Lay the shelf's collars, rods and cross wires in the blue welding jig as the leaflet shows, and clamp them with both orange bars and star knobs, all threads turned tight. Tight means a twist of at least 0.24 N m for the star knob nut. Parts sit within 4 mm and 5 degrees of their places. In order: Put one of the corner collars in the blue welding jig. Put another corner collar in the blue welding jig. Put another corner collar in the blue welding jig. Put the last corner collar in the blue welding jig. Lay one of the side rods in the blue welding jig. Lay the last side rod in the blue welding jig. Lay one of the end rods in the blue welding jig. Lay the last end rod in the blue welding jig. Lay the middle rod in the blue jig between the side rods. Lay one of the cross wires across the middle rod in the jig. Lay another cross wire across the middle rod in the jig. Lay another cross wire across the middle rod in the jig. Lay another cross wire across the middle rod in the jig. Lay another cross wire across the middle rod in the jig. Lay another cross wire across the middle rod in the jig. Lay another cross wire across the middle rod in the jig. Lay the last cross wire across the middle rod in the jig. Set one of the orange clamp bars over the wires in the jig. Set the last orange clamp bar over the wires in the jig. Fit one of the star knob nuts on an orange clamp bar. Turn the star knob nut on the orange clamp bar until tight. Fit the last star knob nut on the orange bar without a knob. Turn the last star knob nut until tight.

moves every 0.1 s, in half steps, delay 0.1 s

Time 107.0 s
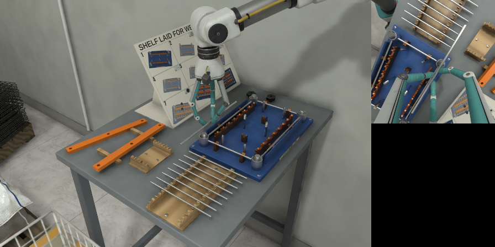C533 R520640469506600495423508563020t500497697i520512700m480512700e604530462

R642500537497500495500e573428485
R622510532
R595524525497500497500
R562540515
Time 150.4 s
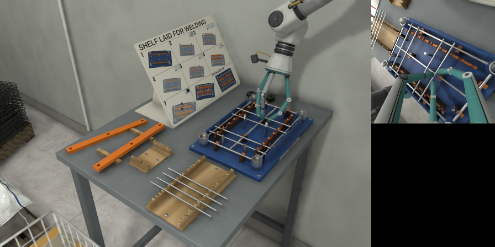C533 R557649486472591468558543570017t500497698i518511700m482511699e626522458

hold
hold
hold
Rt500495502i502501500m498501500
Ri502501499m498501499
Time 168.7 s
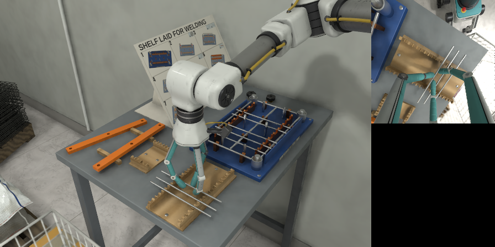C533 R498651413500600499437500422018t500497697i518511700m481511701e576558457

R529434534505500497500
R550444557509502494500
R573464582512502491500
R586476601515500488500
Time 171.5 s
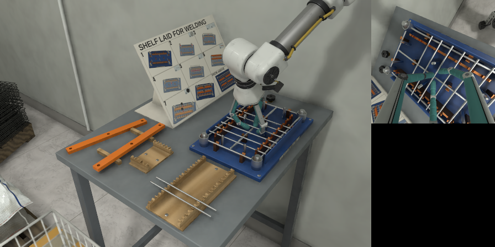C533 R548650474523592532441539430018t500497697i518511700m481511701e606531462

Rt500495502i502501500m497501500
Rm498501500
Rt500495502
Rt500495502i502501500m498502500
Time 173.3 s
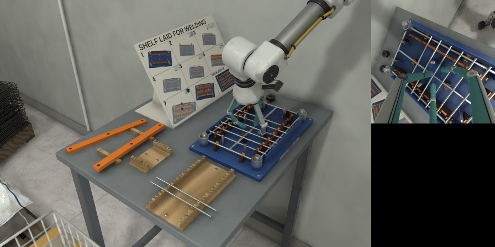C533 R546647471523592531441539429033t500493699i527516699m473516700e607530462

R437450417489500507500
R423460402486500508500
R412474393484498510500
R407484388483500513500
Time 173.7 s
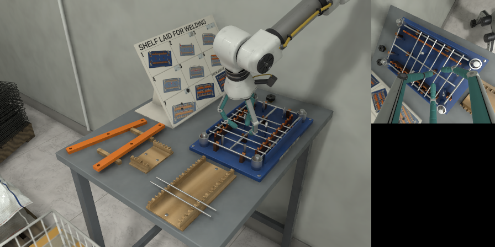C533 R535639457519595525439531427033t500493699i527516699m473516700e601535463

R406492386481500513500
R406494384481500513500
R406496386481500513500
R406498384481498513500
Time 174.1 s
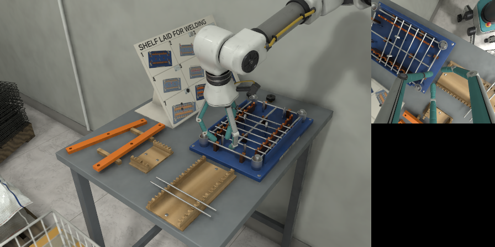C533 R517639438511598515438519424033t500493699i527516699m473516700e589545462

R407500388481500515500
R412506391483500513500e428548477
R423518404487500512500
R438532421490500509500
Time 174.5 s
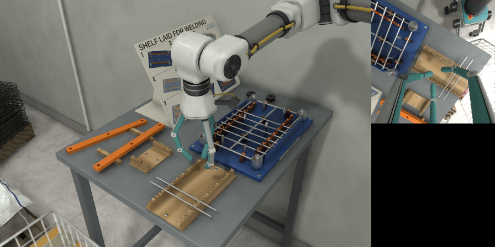C533 R501640418504600505437506423033t500493699i527516699m473516700e576555458

R459544447493498506500
R478546471495500505500
R492532486497500503500
R501516496
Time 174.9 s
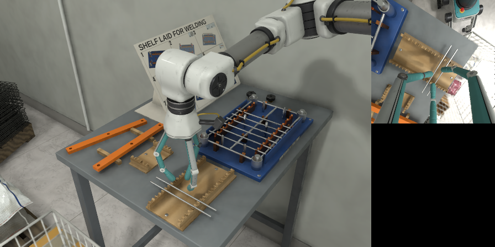C533 R493647410500600501437501423033t500493699i527516699m473516700e571560455

hold
hold
hold
R500506500
R500518500500498500500
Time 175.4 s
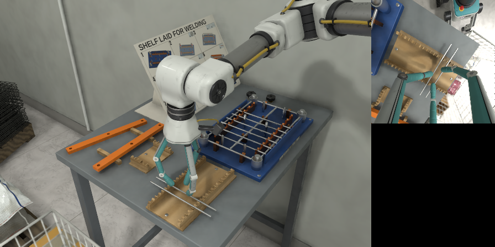C533 R493648409500600500437500423033t500493699i527516699m473516700e571560455

R499528498
R501530498
R501524498
R502516499
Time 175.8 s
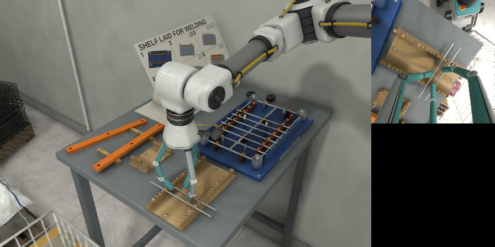C533 R492653409500600500437500422033t500493699i527516699m473516700e570562454

hold
hold
hold
Rt500505498i498499500m502499500
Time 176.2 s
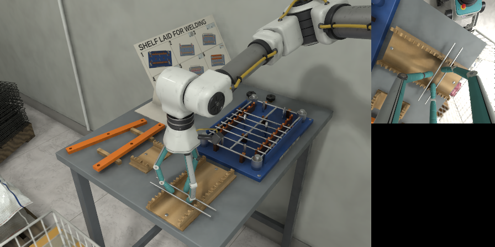C533 R492655410500600500437500422033t500493699i527516699m473516700e570563454

hold
Rt500505498m502499500
Rt500505498i498499500m502499500
Rm502499500
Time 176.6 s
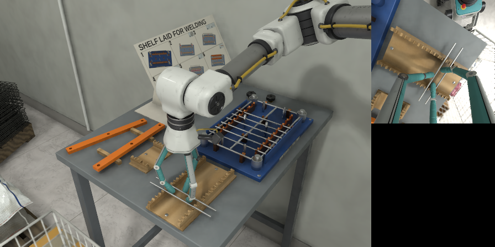C533 R492655410500600500437500422027t500497698i525515699m475514700e570563454

Rt500505498m502499500
Ri498499500m502499500
Rt500505498m502499500
Rm502498500
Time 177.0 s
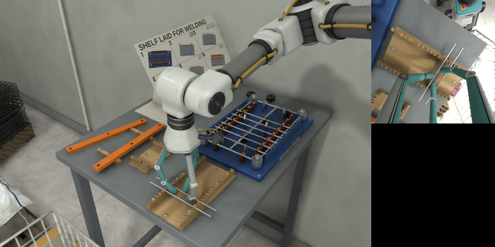C533 R492655410500600500437500422023t500498697i523514699m478513700e570563454

Ri498499500m502498500
Rm502498500
R501498496i498498500m502498500
Ri499498501m502498500
R501496496m503497500
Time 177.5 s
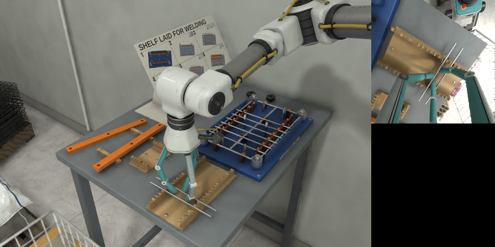C533 R492655410500600500437500422021t500498697i521513700m479512700e570563454

R501482496i499497500m503497499
R501466498i498496500m504496499
R504444501i497496499
R510428508502500499500
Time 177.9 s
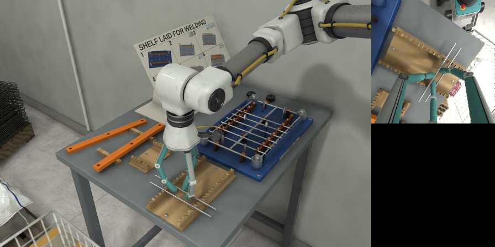C533 R492651410500600500437500422019t500498697i521512701m481512700e571561455

R523426523503500497500
R540434541505500495500
R559452569507500494500
R577468589508500492500
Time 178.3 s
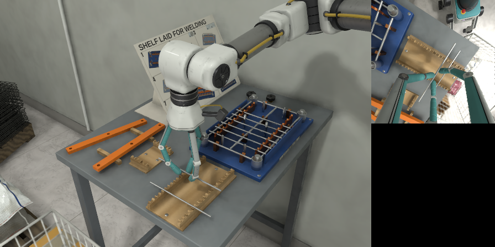C533 R498640416502600502437503422019t500498697i520512700m481512700e577554458

R587482605512500491500
R593490610513500488500
R594494614513500488500
R596498615515500488500
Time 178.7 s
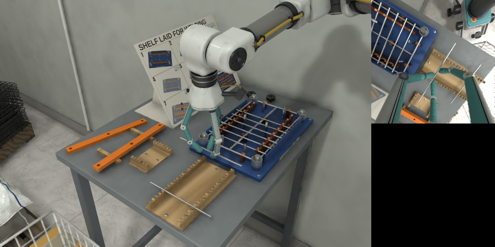C533 R513638435508599509438512423019t500498697i520512700m481512700e591544462

R596498615517500487500
R596498615517500487500e569450503
R596498615517502487500e564448498
R596498615515502488500e563452496
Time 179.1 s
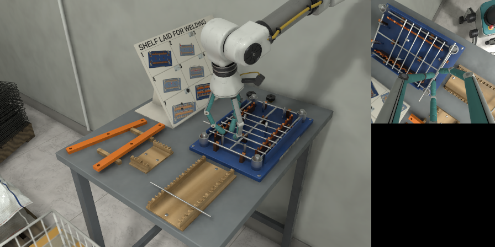C533 R530638456515597519439524424019t500498697i520512700m481512700e603534463

R596500615515500488500
R594498614515500488500
R595500612515500488500
R593502610514500490500
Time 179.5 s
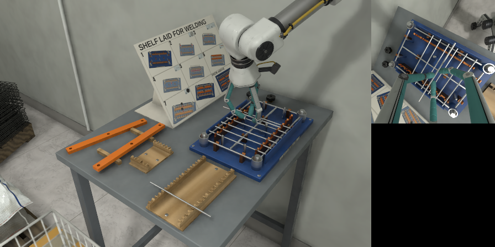C533 R547638476522594527441535427019t500498697i520512700m481512700e612525461

R581514597510500491500
R566530578509500494500
R544544550
R526546528505500497500
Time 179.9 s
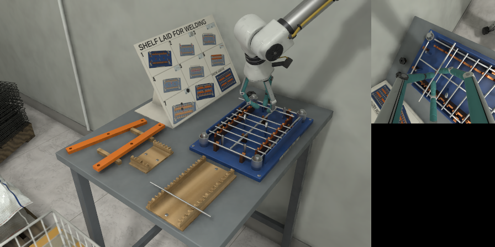C533 R560642492526591531443541429019t500498697i520512700m481512700e615521460

R511532510
hold
hold
hold
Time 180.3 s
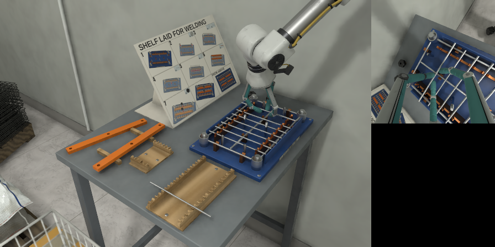C533 R561647493527591532443542430019t500498697i520512700m481512700e614523461

hold
hold
hold
R499496498501500502500
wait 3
R504502499499500498500
R504506501499502496500
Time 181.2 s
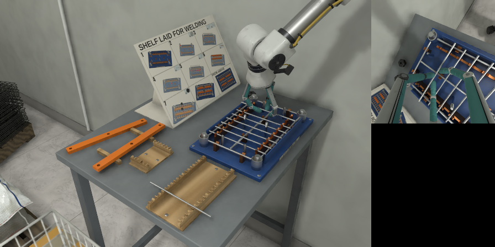C533 R561647493526591533443542430019t500498697i520512700m481512700e614523460

R504510501
R502512501
R502510499
R501506498
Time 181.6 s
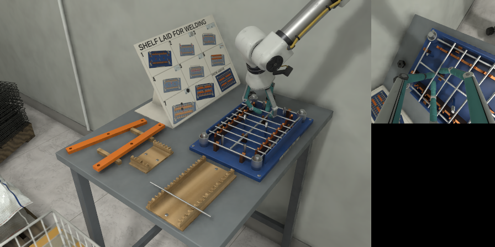C533 R561649494528591532443542430019t500498697i520512700m481512700e612524461

hold
hold
hold
Rt500495502i502501500m497501500
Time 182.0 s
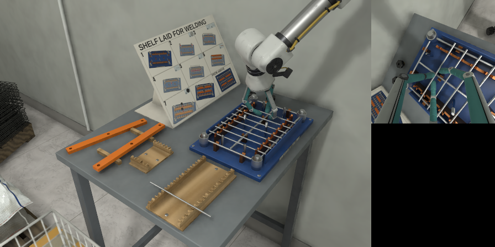C533 R561650494528591532443542430019t500498697i520512700m481512700e612524461

Rm498501500
Rt500495502
Rt500495502i502501500m498502500
Rt500497501i503501500m497502500
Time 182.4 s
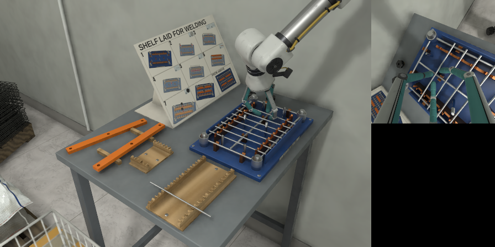C533 R561650494528591532443542430027t500492700i522513700m479513700e612524461

Ri503502500
Ri503502500m497501500
Rt500501500m497501500
Rt500502499i502501499
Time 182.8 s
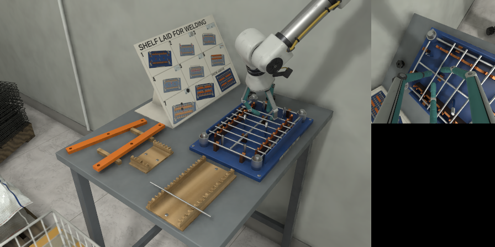C533 R561650494528591532443542430033t500491700i526516701m475515700e612524461

Rm498501499
Ri502501499m498501499
Rt500501501i502501500m498501500
Rt500501500m498501500
R499494496t500501500
R493482487
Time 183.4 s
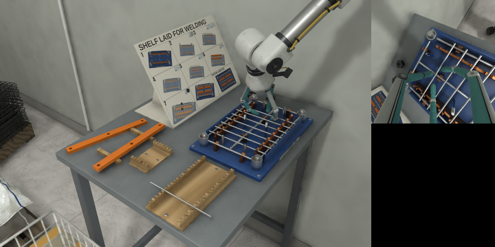C533 R561649494528591532443542430036t500494700i528517700m472517700e612524461

R483464475498500501500
R465446453497500503500
R449434433495500505500
R434440412491500506500e495516503
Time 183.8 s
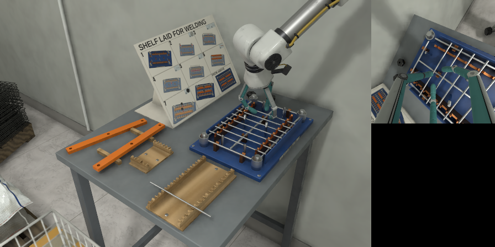C533 R557644489527591531442541429036t500494699i528517700m471517700e613523461

R424450398489500507500e483530506
R414468384488500509500
R407482375486500510500
R405490372487500512500
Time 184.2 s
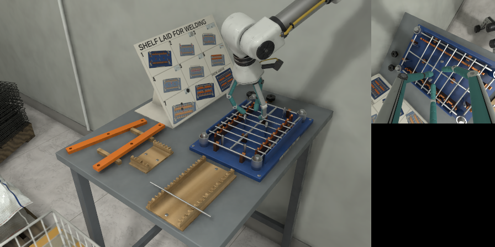C533 R543636471522594526441534427036t500494699i528517700m471517700e609529462

R404494370485500512500
R406496370485500512500
R406496370483500513500
R406496370483500515500
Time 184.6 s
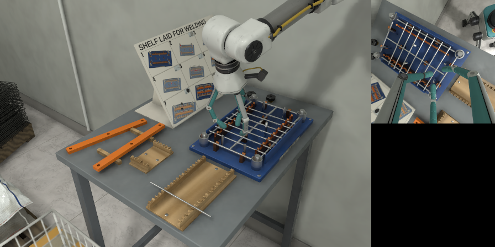C533 R526636449516597517439523425036t500494699i528517700m471517700e597539463

R406496370483500515500
R406496370485500514500
R406498371485500512500
R410504377487500512500e412558471
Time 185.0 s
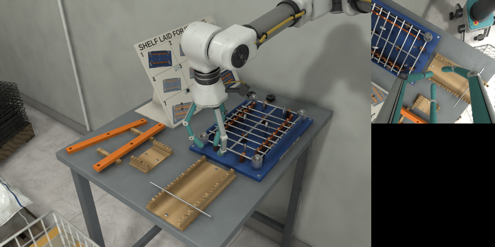C533 R508636427508599508437511423036t500494699i528517700m471517700e582550460

R419512387488500509500e417552468
R434530406492500508500
R450546428494500508500
R469558452495500505500
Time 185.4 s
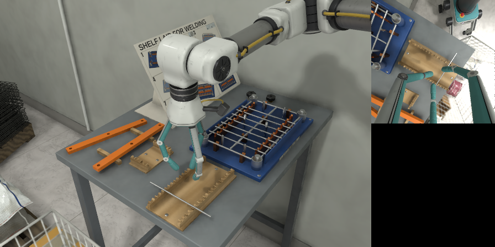C533 R494639408503600502437503422036t500494699i528517700m471517700e569560454

R485556473
R495538489497500503500
R501518496
hold
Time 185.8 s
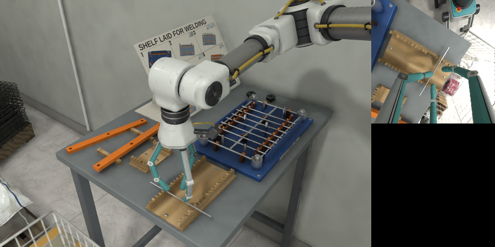C533 R491648403501600500437501422036t500494699i528517700m471517700e567563453

hold
hold
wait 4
Rt500498500i497498500m503498500
hold
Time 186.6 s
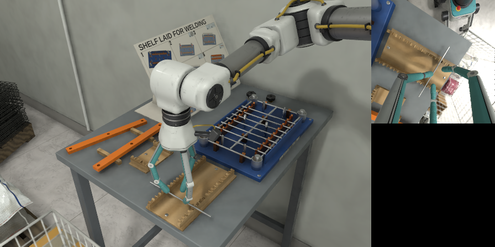C533 R491648403500600499437500422035t500493699i528517700m472517700e567563453

Rt500498500i497498500
Rm502499500
Rm501499500
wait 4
R502506499
R502518499502498501500
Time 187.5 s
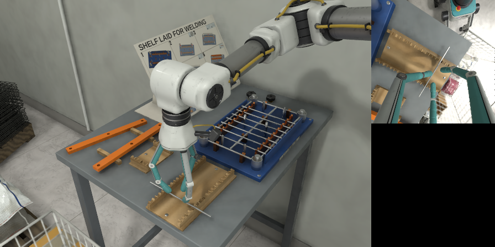C533 R490648403500600499437500422032t500491699i525515700m475515699e567563453

R502526499
R501530498
R501524498
R501518498
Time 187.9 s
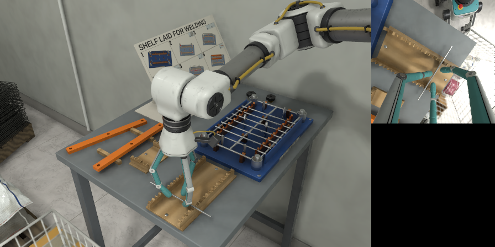C533 R490654404500600500438500422032t500491699i525515700m475515699e567565452

hold
hold
hold
Rt500505498i498499500m502499500
hold
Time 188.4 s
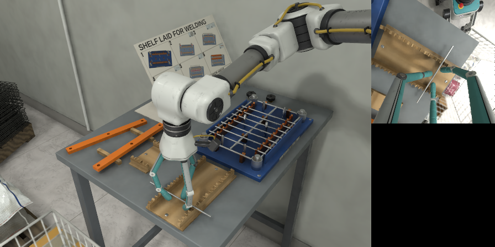C533 R490655404500600500438500422030t500493699i525515700m475514699e567566452

Rt500505498i498499500
Rt500504498i498498500m502499500
Rt500504498
Ri498499500m502499500
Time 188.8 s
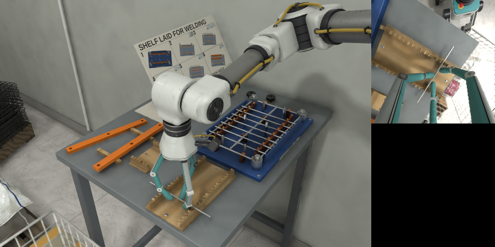C533 R490655404500600500438500422023t500497697i522513700m478513699e567566452

Rt500503499i498499500m502499500
Rt500502500
Ri498498500m502498500
hold
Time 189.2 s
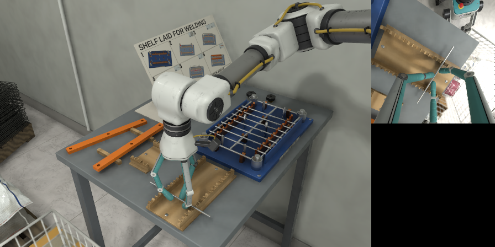C533 R490655404500600500438500422021t500497697i521513700m479512700e567566452

Ri499497500
Rt500504499i499497500
Ri498497500m501498501
R503496497t500505498i498497499m501498500
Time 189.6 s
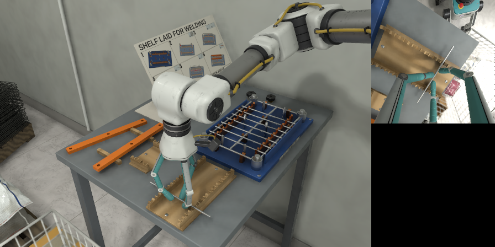C533 R490655404500600500438500422020t500497697i520512700m480512700e567566452

R501482498i497496499m502497500
R502466499i497496499m504496499
R505442503
R510428508501500498500
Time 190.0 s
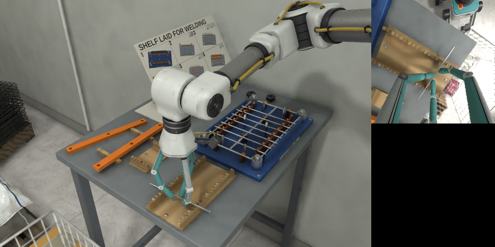C533 R490650404500600500438500422014t500501696i518509700m483509700e567564453

R523426525503500497500t500502500m500501500
R540436543505500497500
R548456556505500497500
R537474540
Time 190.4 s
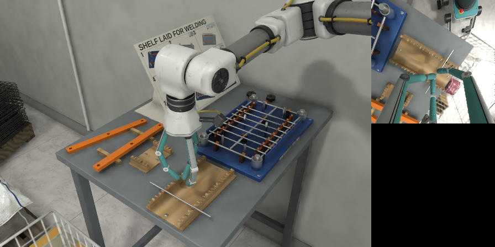C533 R496640410501600503437503422015t500503696i517508699m483509700e573557456

R519490518
hold
hold
R488500487
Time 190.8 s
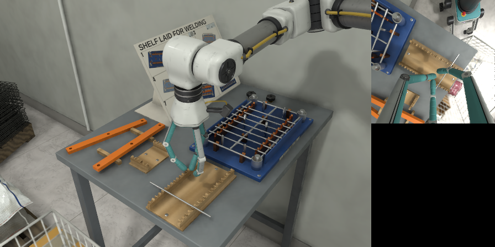C533 R498639413502600503438504422015t500503696i517508699m483509700e575556457

R475506476499500502500
R457520462497500503500
R450536457497502503500
R460546465496502501500
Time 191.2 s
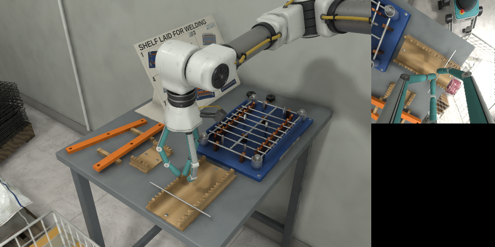C533 R492642408501600501437502422015t500503696i517508699m483509700e569560454

R476546477
R491532490499500502500
hold
hold
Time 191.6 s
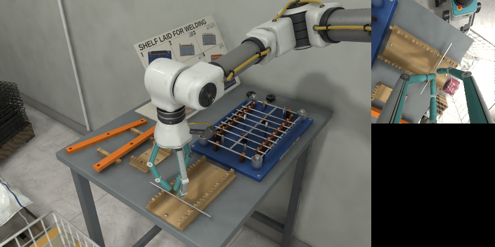C533 R488648405500600500437501422015t500503696i517508699m483509700e566564452

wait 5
R501498496
hold
hold
hold
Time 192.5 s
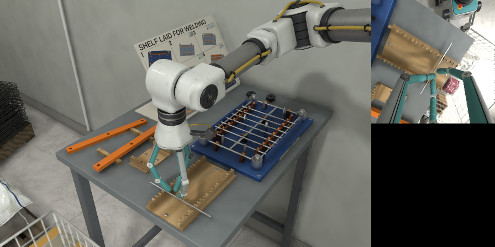C533 R488649405500600500437500422015t500503696i517508699m483509700e566565452

hold
Rt500495502i501503500m498501500
hold
Rt500495502
Rt500495502i502502500m498501500
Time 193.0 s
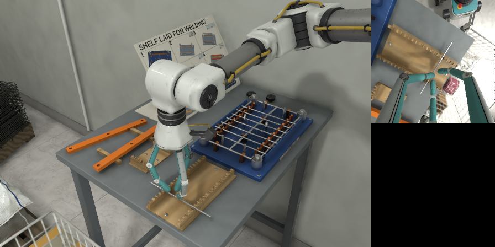C533 R488648405500600500437500422017t500499698i518511699m481510700e566565452

Ri502501500m498502500
Rt500496501i503501500
Rt500497501i503501500m498502500
Rt500497501m498501500
Rt500498500i503502500m498501500
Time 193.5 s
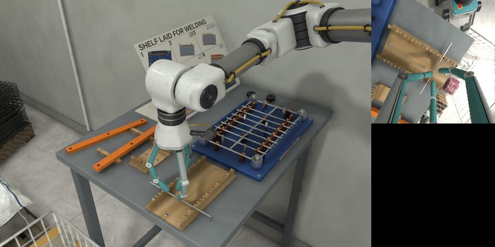C533 R488648405500600500437500422027t500492700i522513699m478513700e566565452

Rm498501500
Ri502502500m498501500
Ri501501500m498501500
hold
R504498499
R504506499
R504516501
